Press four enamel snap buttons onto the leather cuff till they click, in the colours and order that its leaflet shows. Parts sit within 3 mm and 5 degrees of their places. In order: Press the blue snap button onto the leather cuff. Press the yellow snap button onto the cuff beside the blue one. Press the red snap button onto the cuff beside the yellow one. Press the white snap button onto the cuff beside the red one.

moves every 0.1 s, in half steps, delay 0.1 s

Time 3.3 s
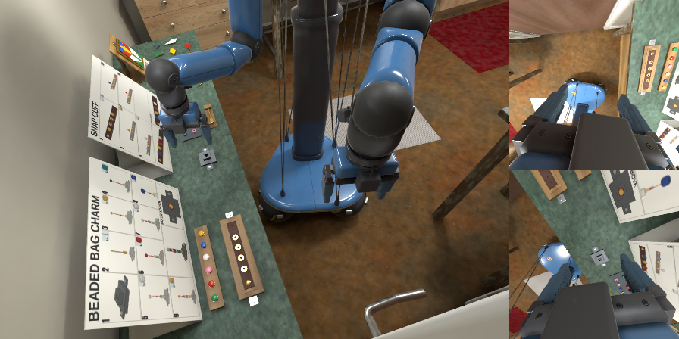C555 R437654385500600500400500499094e481620448 L534630321500600500400500499094e566586393

hold
R485504508500498500500 L503506506
R463512520500496500500 L506518517
R444520533500494500500 L514536536
R428524548500490500500 L521552555
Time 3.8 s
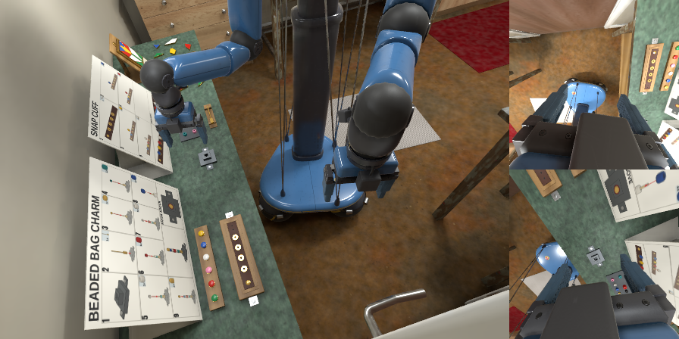C555 R432656388500600500400500497094e480620448 L535633324500600500400500499094e567588395

R436522547500492500500 L531562572
R458514533500494502500 L538564585
R480506518 L541562592
L543554596
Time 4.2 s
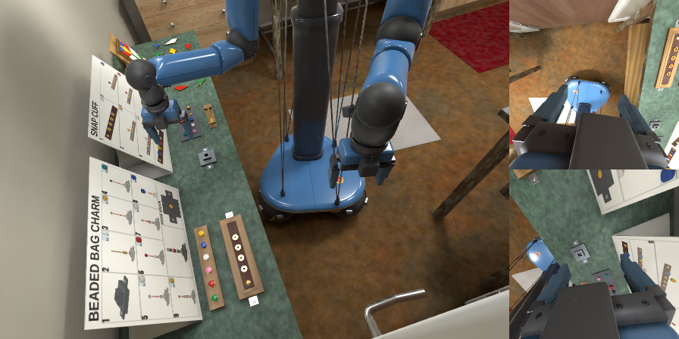C555 R420660396500600500400500491094e478620448 L542646341500600500400500499094e573603410

R500500502 L546544600
L546530604
L545516606
L545506608
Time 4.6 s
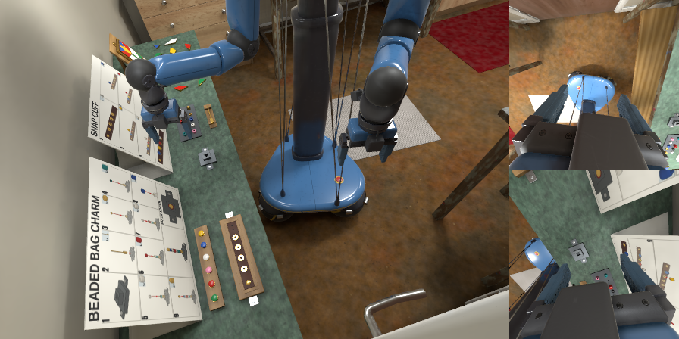C555 R419661397500600500400500491094e478620449 L553655363500600499400500499094e583616431

L545502608
L547500607
L544500600
L539502591
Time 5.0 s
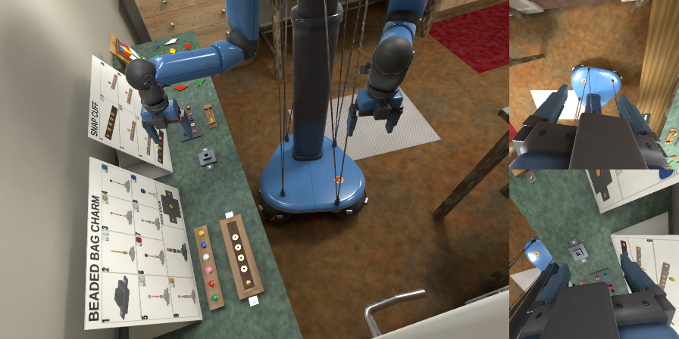C555 R419661397500600500400500491094e478620449 L563655387500600499400500499094e593620454

L533502577
L527500560
L517500540
L509500523
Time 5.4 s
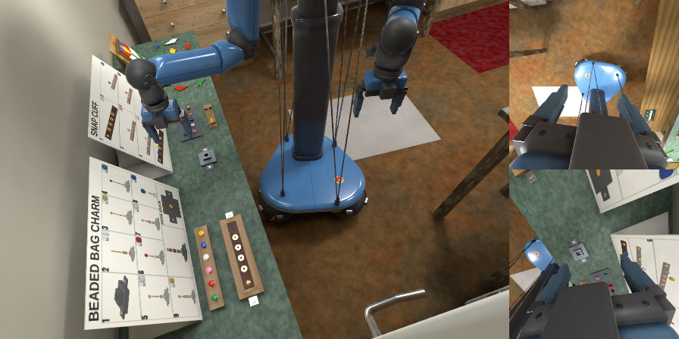C555 R419661397500600500400500491094e478620449 L570655403500600500400500499094e601619472

L505500511
hold
hold
L500500500
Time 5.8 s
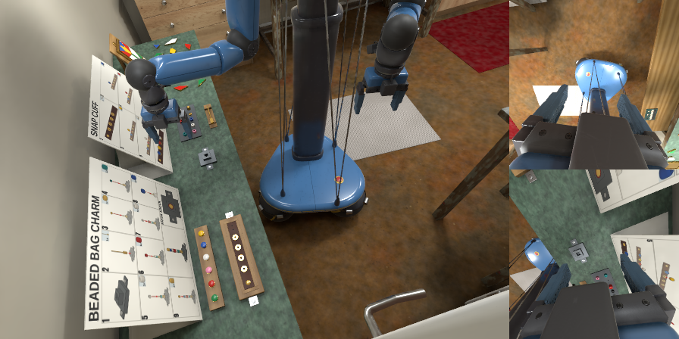C555 R419661397500600500400500491094e478620449 L571655405500600500400500499094e602619475

B502500501
B507502505
B514504509
B520505513
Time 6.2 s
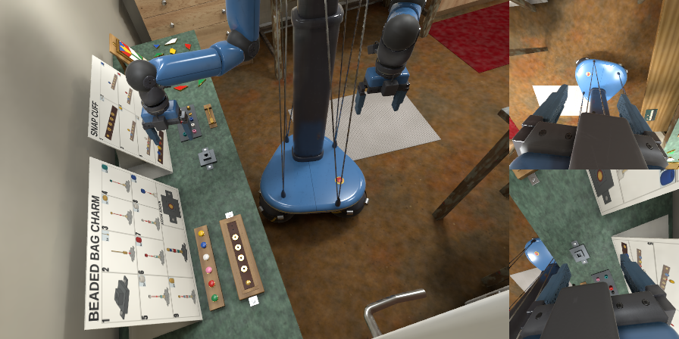C555 R420661394500600499401500490094e478620447 L572655404500600500400500497094e603619474

B526506517
B531508520
B535509522
B536509524
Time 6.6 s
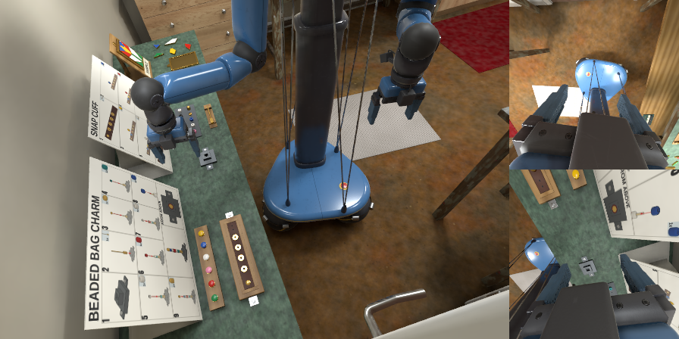C555 R429661375500600500401500485094e483620433 L579655393500600500400500492094e606619466

B537509525
B537510524
B536510523
B533508522
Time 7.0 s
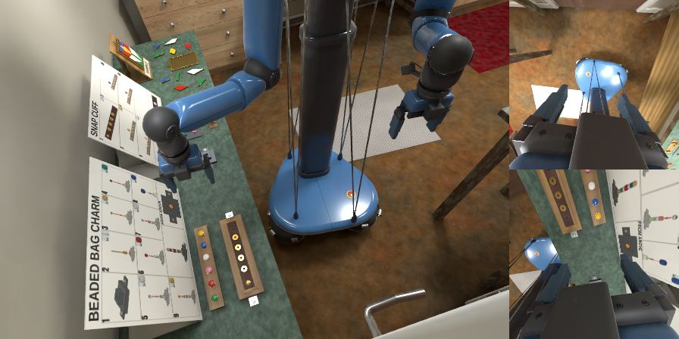C555 R442661351500600500403500477094e491620412 L590655380500600500401500485094e611619455

B529507519
B524506516
B518505512
B512503508
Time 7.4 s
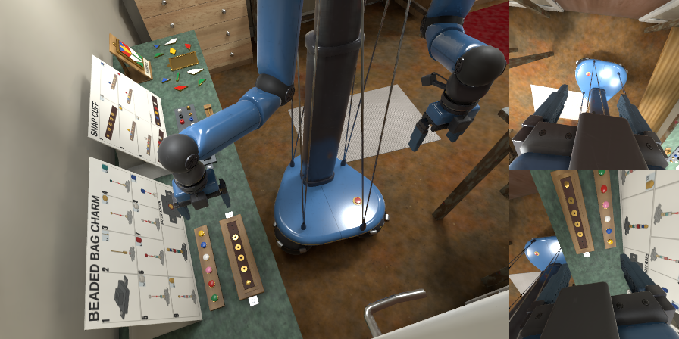C555 R452661333500600500404500472094e499620397 L599655370500600500402500479094e616619446

hold
hold
hold
hold
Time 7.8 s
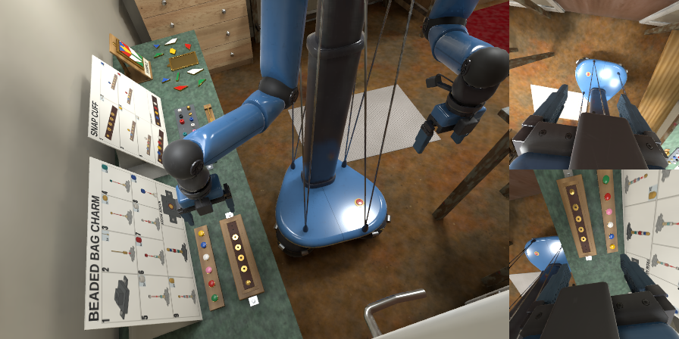C555 R454661330500600500404500471094e501620393 L601655369500600500402500478094e617619444

hold
hold
hold
R500508500e500508500 L500508500e500508500
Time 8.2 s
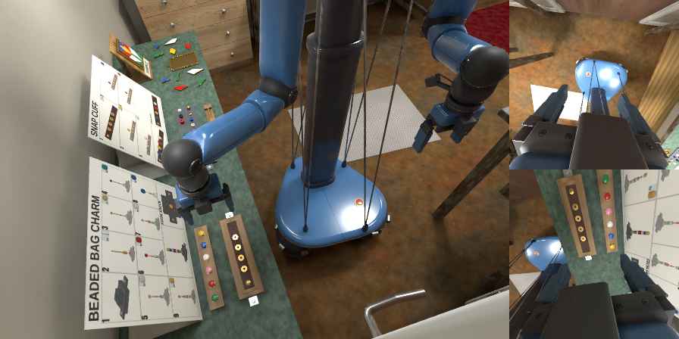C555 R454661330500600500404500471094e501620393 L601655369500600500402500478094e617619444

R500524502e500524500 L500524502e500524500
R500538502e500538500 L500538502e500538502
R500548500e500542500 L500546500e500542502
R500550500e502542502 L500550500e500540502
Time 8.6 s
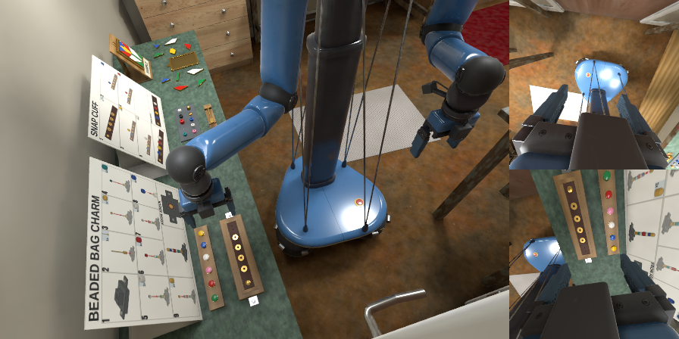C555 R454667331500600500404500471094e501624393 L601662369500600500402500478094e617623444

R500542500e500540500 L500544500e500540502
R500530500e498540498 L500532500e500540498
R500512500e498526498 Le499528496
R500502500
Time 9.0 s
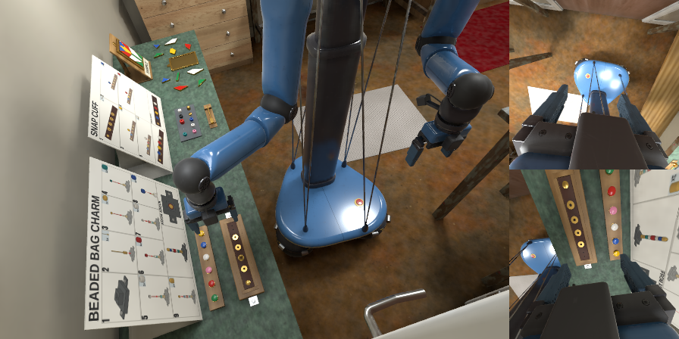C555 R454676330500600500404500471094e501634393 L601670369500600500402500478094e617632444

hold
hold
hold
R490512497500500500460
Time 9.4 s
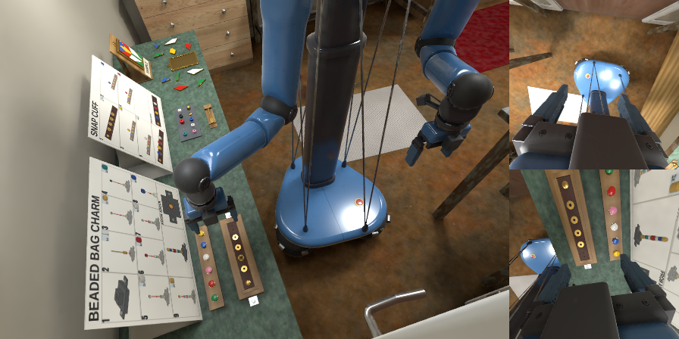C555 R454676330500600500404500471094e501635393 L601670369500600500402500478094e617634444

R477526491500500500460
R462540485500500500460
R452552480
R452552480500500500460
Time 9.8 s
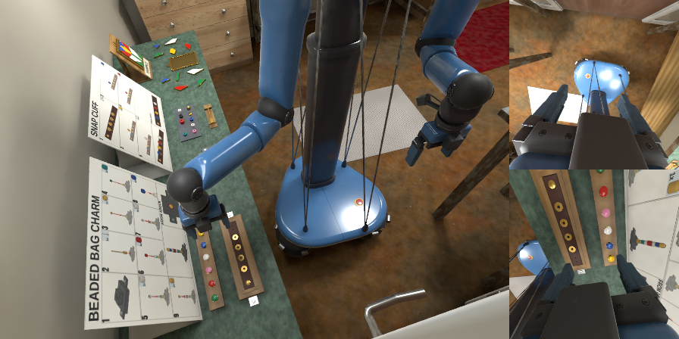C555 R448683328500600500404500471074e498634391 L601670369500600500402500478094e617634444

R460544483500502500466
R473530489
R485516494
R494508497
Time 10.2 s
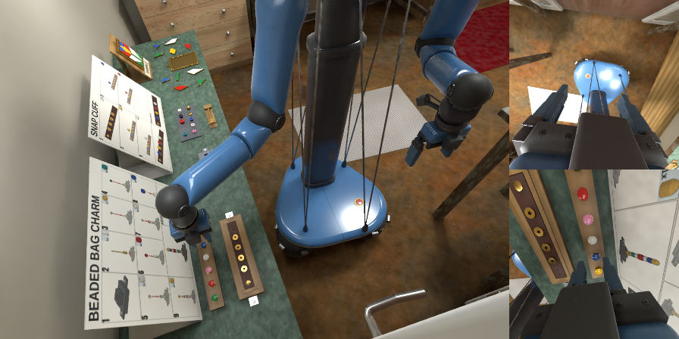C555 R440691325501600500404501472033e493632385 L600670369500600500402500478094e617634444

R498504498
R500502498
hold
hold
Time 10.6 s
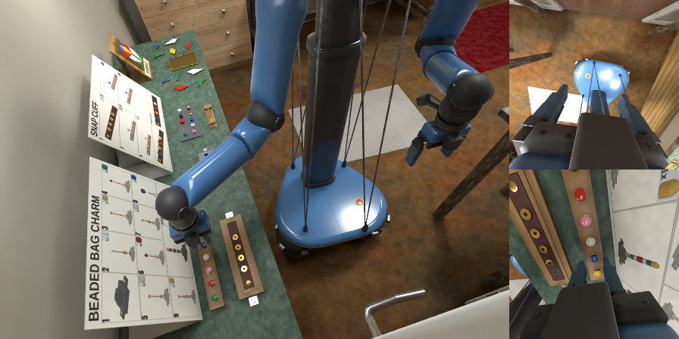C555 R440692324500600500404500472033e492632384 L601670369500600500402500478094e617634444

R500500500
hold
hold
R500510500
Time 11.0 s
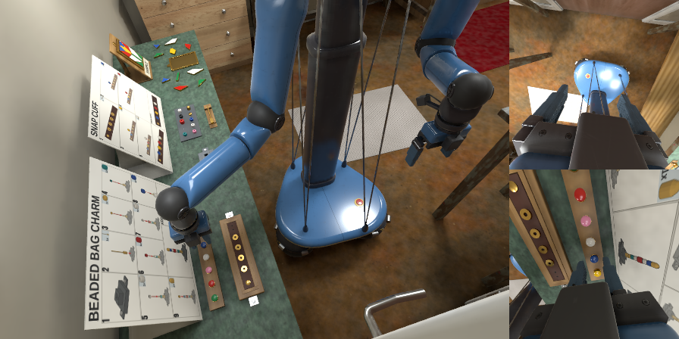C555 R440692324500600500404500472033e492632385 L601670369500600500402500478094e617634444

R500522500
R500526500
R500526500500500500475 L500500500
R500518500
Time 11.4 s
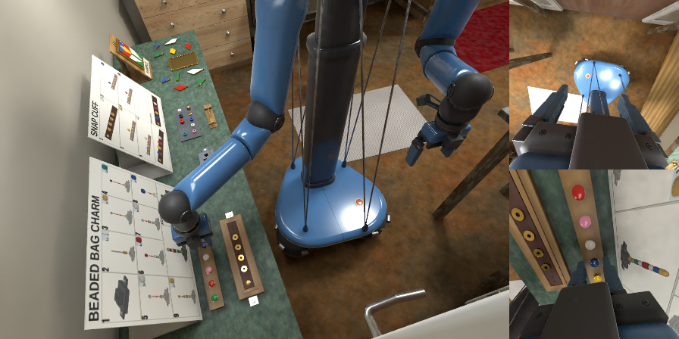C555 R440697324500600500404500472033e492632384 L601670369500600500402500478094e617634444

R500510500
R500504500
hold
R500500500500500500492
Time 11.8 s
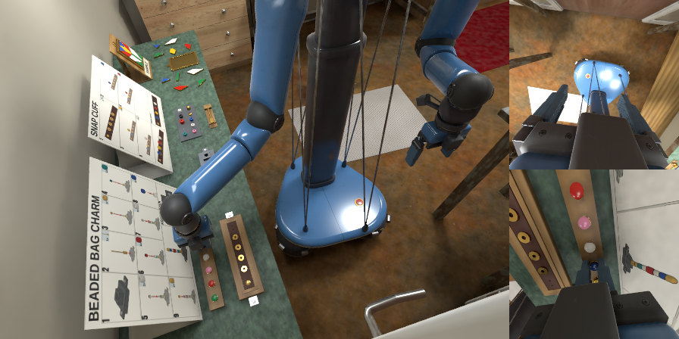C555 R440699324500600500404500472016e492632384 L601670369500600500402500478094e617634444

R500500500500500500492
R500500500500500500492
hold
hold
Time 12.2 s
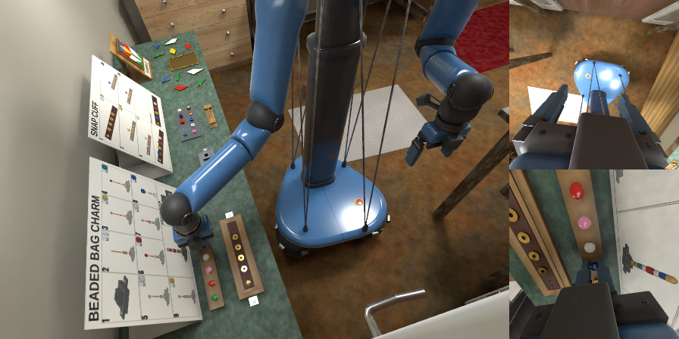C555 R440699324500600500404500472016e492632384 L601670369500600500402500478094e617634444

hold
hold
R500488500
R502474498
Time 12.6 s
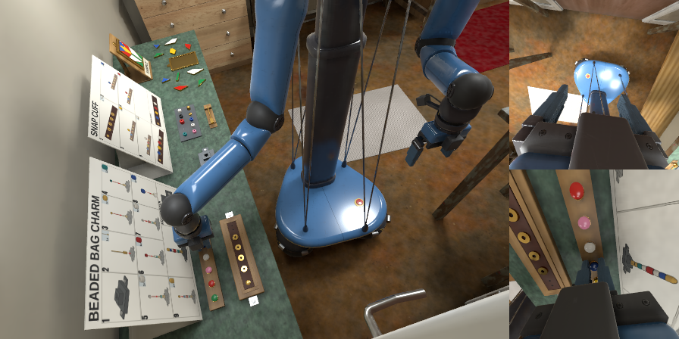C555 R440699324500600500404500472016e492632384 L601670369500600500402500478094e617634444

R515466492
R532464484
R556462469
R576464457
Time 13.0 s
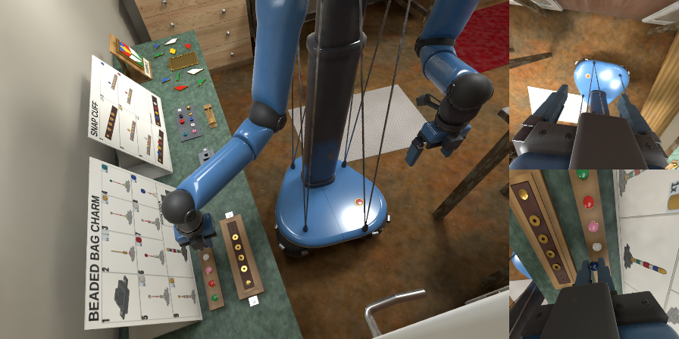C555 R445691321500600500404500472016e493632385 L601670369500600500402500478094e617634444

R584480452
R584494452
R572500458
R556502467
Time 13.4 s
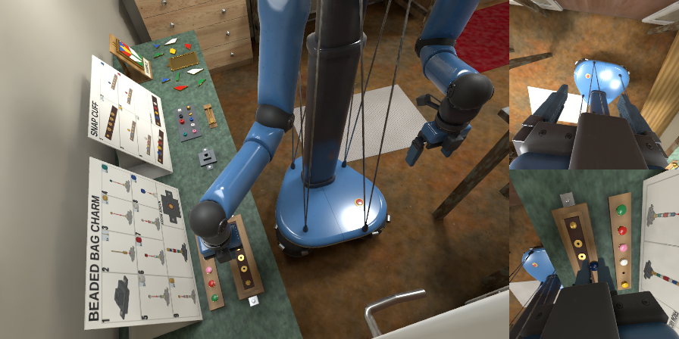C555 R463688311500600501404500472016e498633383 L601670369500600500402500478094e617634444

R537504478
R519506490
R507510495
R502510496
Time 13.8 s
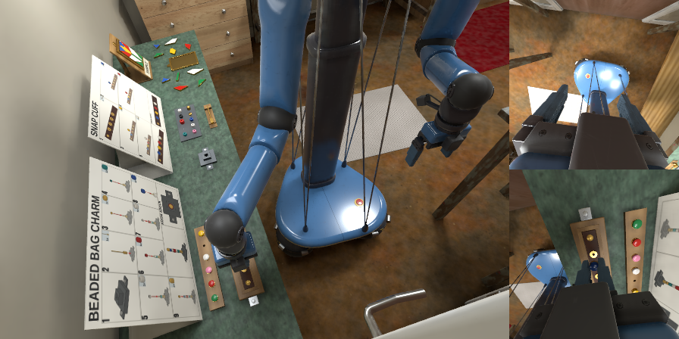C555 R470689307500600500404500472016e499632381 L601670369500600500402500478094e617634444

R500506496
R500504496
hold
hold
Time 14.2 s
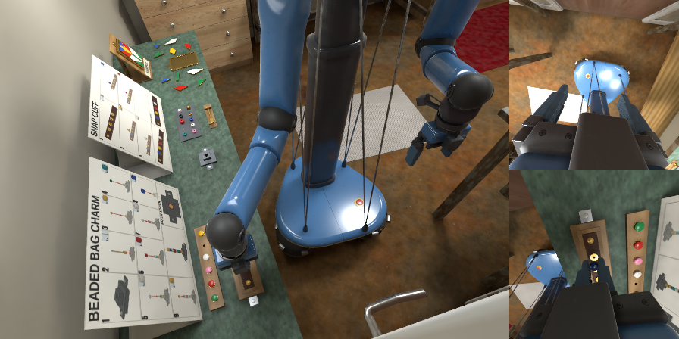C555 R470690306500600500404500472016e499632380 L601670369500600500402500478094e617634444

R500500500
hold
hold
hold
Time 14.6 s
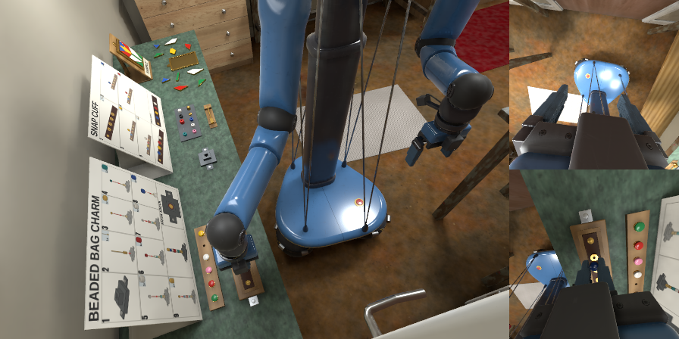C555 R470690306500600500404500472016e499632380 L601670369500600500402500478094e617634444

R500508500
R500518500
R500522502
R500522500
